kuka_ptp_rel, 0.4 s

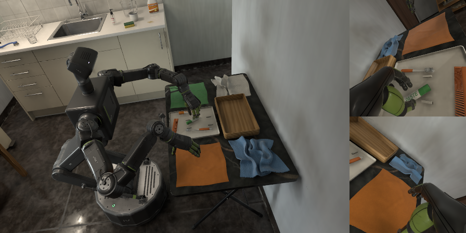R joints 64 61 -47 115 -120 87 -136, 495 -287 125, 0 0 -100, 100 0 0, 96, tips 15 -12 123, 21 106 124, 4 106 125, -13 107 122, -28 104 102. L joints 72 32 -68 92 74 -64 0, 540 54 49, 1 -1 -100, -58 81 -1, 27, tips 15 -26 124, 24 -68 126, 6 -68 125, -10 -40 66, -21 -39 60. Torso joints 254. Base. Camera 575 -1039 1029, -10 74 -66, 99 0 -15

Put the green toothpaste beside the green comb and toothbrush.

L: PTP_REL {A1 -1.56, A2 -0.42, A3 -0.12, A4 -1.00, A5 0.42, A6 1.91, A7 -3.33}
